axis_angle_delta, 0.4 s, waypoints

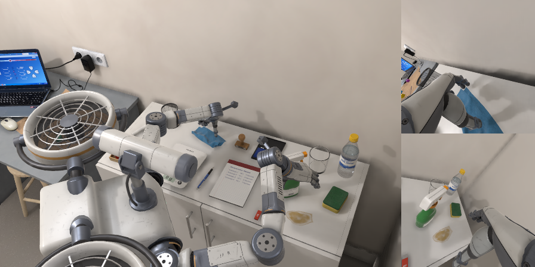R 531 9 232, 0 0 -100, 100 0 0, 96, tips 15 -12 123, 21 106 124, 4 106 125, -13 107 122, -28 104 102. L 399 583 33, 0 0 -100, 16 -99 0, 83, tips 15 2 125, 24 -96 126, 6 -97 125, -9 -40 65, -21 -39 59. Camera 95 -703 1303, 14 70 -70, 95 -29 -10

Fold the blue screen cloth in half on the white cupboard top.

right position: 0.0 0.0 0.0
left position: -0.6 1.1 0.3; rotation: 0.00 0.00 -1.00 15.4; gripper: 6.5; thumb: 0.0 -1.1 0.0; index: 0.0 0.7 0.0; middle: 0.0 0.7 0.0; ring: -0.1 0.0 0.0; little: 0.0 0.0 0.0
